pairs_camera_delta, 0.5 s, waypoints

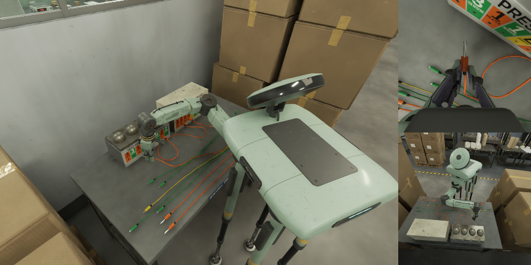R -264 130 1140, -8 74 67, 20 -65 74, 13. Base. Camera 952, 3 -75 -67

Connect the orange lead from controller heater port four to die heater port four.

position x=+49 y=-48 z=+73 rotation rx=-0.5 ry=+16.4 rz=+14.1 grip=-12 | base forward=+0 left=+0 turn_left=+0.0
